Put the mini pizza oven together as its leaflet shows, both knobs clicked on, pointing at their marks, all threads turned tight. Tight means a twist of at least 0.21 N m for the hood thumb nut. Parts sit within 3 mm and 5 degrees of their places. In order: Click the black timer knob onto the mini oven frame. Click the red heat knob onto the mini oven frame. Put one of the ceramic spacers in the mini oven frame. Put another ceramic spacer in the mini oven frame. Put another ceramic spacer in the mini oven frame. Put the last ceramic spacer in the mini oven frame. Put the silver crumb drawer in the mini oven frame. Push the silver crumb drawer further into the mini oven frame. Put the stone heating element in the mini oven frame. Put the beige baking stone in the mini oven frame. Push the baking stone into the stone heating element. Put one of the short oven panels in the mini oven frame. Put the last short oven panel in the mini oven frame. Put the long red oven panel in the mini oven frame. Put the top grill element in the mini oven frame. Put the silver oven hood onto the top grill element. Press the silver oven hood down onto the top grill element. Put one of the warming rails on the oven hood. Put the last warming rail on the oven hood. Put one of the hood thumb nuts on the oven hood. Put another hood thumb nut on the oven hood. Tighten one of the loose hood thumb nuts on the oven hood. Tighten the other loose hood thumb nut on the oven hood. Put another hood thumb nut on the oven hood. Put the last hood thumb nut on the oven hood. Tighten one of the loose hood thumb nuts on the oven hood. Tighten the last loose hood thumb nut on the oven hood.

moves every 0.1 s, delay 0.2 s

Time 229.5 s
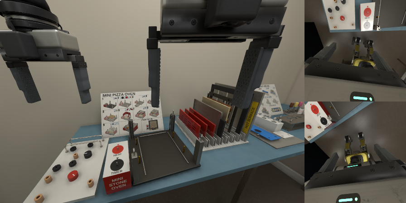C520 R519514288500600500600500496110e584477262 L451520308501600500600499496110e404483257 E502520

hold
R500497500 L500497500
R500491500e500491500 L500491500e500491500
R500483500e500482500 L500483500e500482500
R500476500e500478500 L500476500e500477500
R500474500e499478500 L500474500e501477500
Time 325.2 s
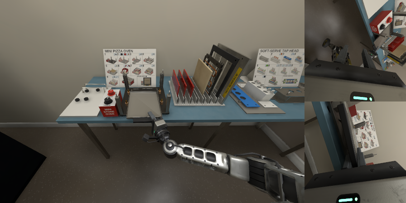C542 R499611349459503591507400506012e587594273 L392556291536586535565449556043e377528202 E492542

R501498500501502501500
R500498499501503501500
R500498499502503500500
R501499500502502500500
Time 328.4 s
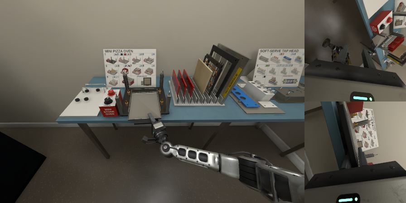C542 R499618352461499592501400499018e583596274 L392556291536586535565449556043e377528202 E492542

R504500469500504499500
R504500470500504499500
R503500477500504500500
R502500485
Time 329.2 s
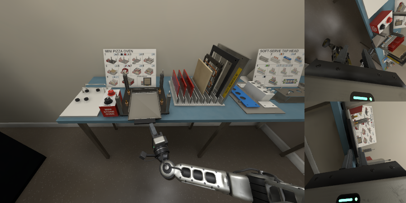C542 R501618335469500595500400500018e585599264 L392556291536586535565449556043e377528202 E492542

hold
hold
hold
R500500501
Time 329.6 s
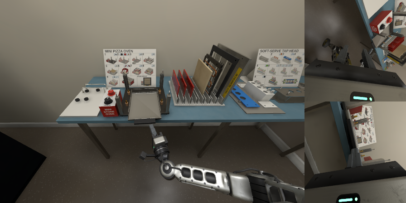C542 R501618335469500595500400500000e585599264 L392556291536586535565449556043e377528202 E492542

R500500503
R499500506
R499500510
R499500514
R499500516
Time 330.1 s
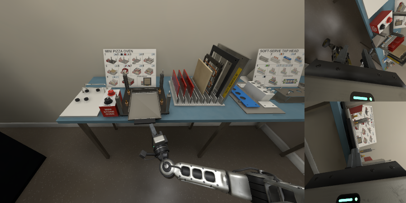C542 R501618338469500595500400500000e584599265 L392556291536586535565449556043e377528202 E492542

R499500517
R499500516
R499500515
R499500512
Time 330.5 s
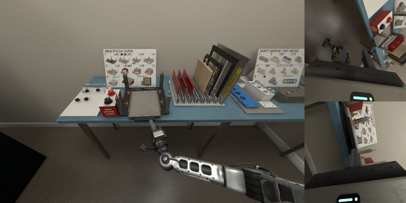C542 R501618345469500595500400500000e583598268 L392556291536586535565449556043e377528202 E492542

R500500510e498497508
R500500507
R500500504
R500500502
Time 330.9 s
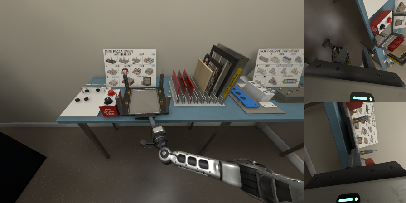C542 R500618349469500595500400500000e582597271 L392556291536586536565449556043e377528202 E492542

hold
hold
R502498497
R506495493
R512490489501501498500
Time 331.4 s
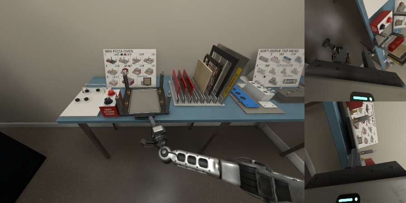C542 R501618349469500595500400500000e582597271 L392556291536586535565449556043e377528202 E492542

R518482488503502496526
R524471492506503491500
R529461499509504487500
R532456504510504485500
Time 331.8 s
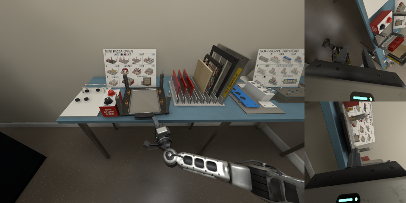C542 R508610345471498596493400496026e590595268 L392556291536586535565449556043e377528202 E492542

R533453506511505484500e529478506
R533453506511505484500e528475507
R534453506511505484500
R535455506511506483500
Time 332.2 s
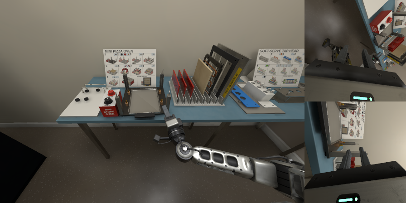C542 R522590346476490597469407483026e602585270 L392556291536586535565449556043e377528202 E492542

R538460507511506482500
R545470508509508480500
R551479508506509478500
R555486508505510477500
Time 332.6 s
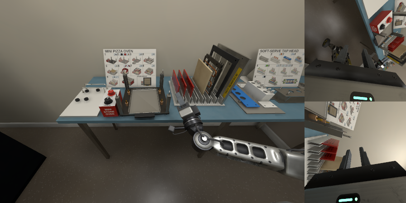C542 R539574349482481597443422474026e615572269 L392556291536586535565449556043e377528202 E492542

R556488509505510476500
R556490510504511477500
R555490512502510478500
R551492519499509479500
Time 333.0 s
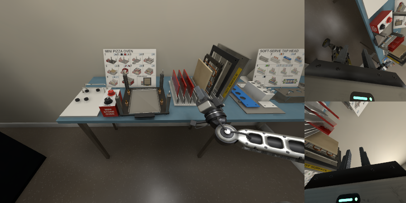C542 R563568353489480597416449481026e626553263 L392556291536586536565449556043e377528202 E492542

R547492526497507480500
R545493532494506482500
R543495535492505483500
R541495536492505484500
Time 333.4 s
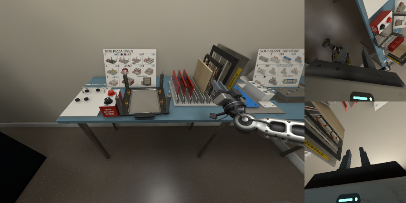C542 R587564365495489599402479493026e629541259 L392556291536586535565449556043e377528202 E492542

R537496536492505485500
R527497535494503489500
R517498532496502493500
R507500523
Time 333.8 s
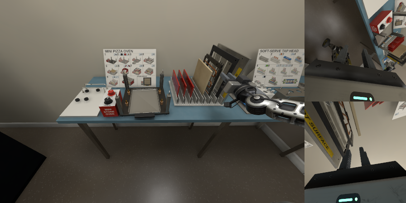C542 R600562379500498600400497499026e629541261 L392556291536586536565449556043e377528202 E492542

R501500514
R499501507
hold
R499501500
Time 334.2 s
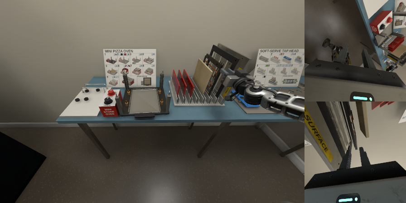C542 R602562386501500600400500501026e627546265 L392556291536586535565449556043e377528202 E492542

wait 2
R500500503
R500500508
R499500516e494506513
R499500523500500499500
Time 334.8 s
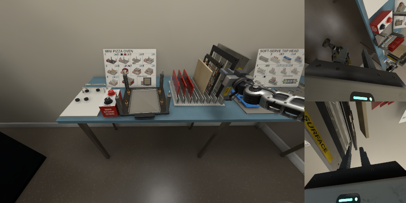C542 R602562387501500600400500501026e626547266 L392556291536586535565449556043e377528202 E492542

R500500526
R500501525
R500500517
R500500509
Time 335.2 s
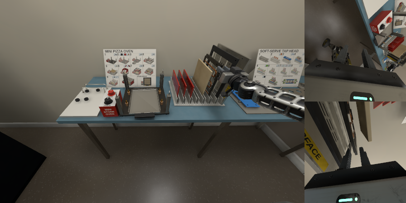C542 R602563397501500600400500501026e622552274 L392556291536586535565449556043e377528202 E492542

R500500503
hold
hold
R500500500500500500474
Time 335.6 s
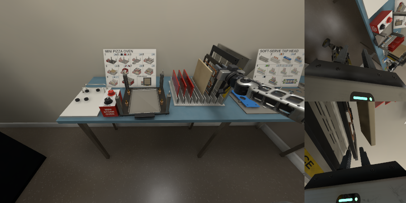C542 R602563400501500600400501501026e620553276 L392556291536586535565449556043e377528202 E492542

hold
hold
hold
hold
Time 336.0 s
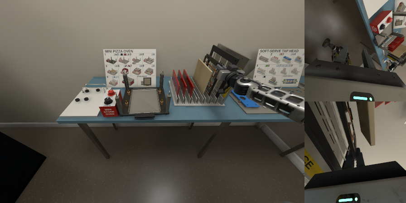C542 R602563400501500600400500501008e620553276 L392556291536586535565449556043e377528202 E492542

hold
R500498500498500500500
R500495500496500500500
R500489500493500500500
R500485499490500500500
R501483499488500500500
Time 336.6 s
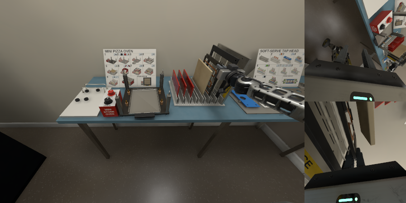C542 R602562400501504600400500501007e621548277 L392556291536586535565449557043e377528201 E492542

R501481499487500500500
R501479498487500500500
R501476498487500499500
R500471498488500499500
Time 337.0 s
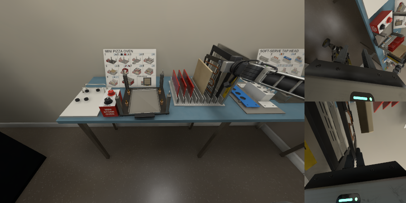C542 R602555400501524597400500501007e622536278 L392556291536586535565449557043e377528201 E492542

R500463498490500499500
R499457497493500499500
R499450497497500499500
R500446497
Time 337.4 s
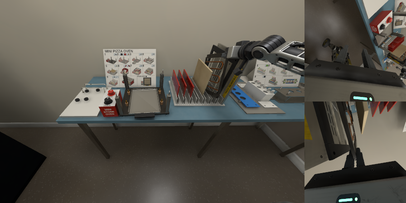C542 R602541399500544590400500500008e621528281 L392556291536586535565449557043e377528201 E492542

R500444497502500500500
R499443497
R499442497
R498443496e489478507
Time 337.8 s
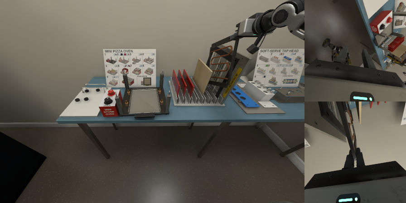C542 R602518397500546589400500500008e618522284 L392556291536586535565449557043e377528202 E492542

R495447494502500502500
R490453492502500505500
R480463491503500509500
R471473491504500514500
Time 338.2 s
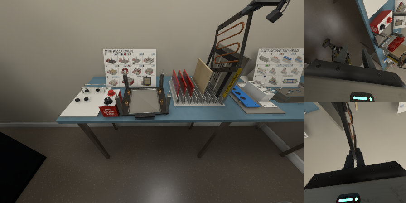C542 R601498396499546589400498500008e612512288 L392556291536586535565449557043e377528202 E492542

R462486489504500518500
R456498488503500521500
R457510486503501522500
R460519485503501521500e513514489
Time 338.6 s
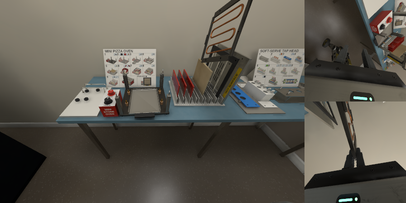C542 R587489391490541591403476500008e612512288 L392556291536586535565449557043e377528202 E492542

R466528484503501519500
R470534483502501518500
R473537483502501518500
R473537483502501518500
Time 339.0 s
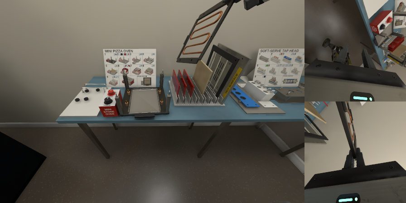C542 R569501384480531593416446500008e618520283 L392556291536586535565449557043e377528202 E492542

R474536483502501518500
R474536484502501517500
R473536485502501517500
R471537486501503517500
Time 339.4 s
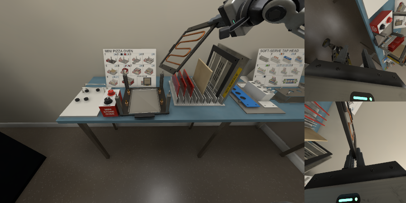C542 R559515378476523594430429499008e622527279 L392556291536586535565449556043e377528202 E492542

R469537488501505516500
R467536492501506515500
R465535495500508514500e478516530
R464534497500509512500
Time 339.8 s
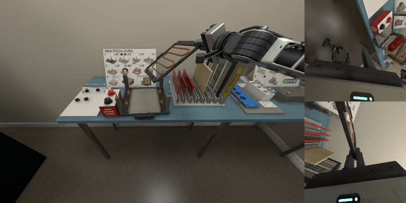C542 R546532373478516596446416502008e618534285 L392556291536586535565449556043e377528202 E492542

R463534499500510511500
R465536501499509511500
R469537502500507509500
R475538504500505507500
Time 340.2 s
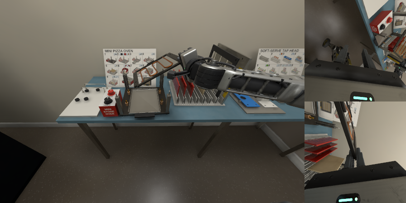C542 R529550373492515599462408511008e603544300 L392556291536586535565449557043e377528202 E492542

R480538505500503505500
R485536506501501503500
R489533506e487514502
R492527506
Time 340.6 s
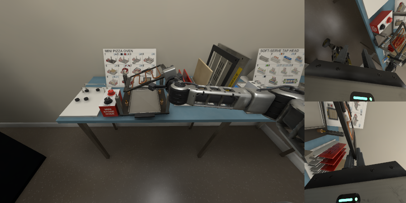C542 R521565375498515599468406514008e592554305 L392556291536586535565449557043e377528202 E492542

R494520504
R496514501
R497506500
R498502500
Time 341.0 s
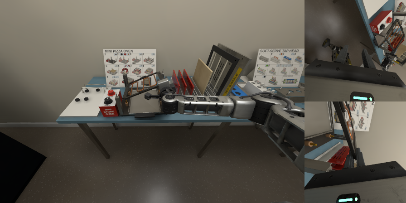C542 R518577377497515599467406514008e588558305 L392556291536586535565449556043e377528202 E492542

hold
R500499500502500503500
R501498500
R501498500502501503500
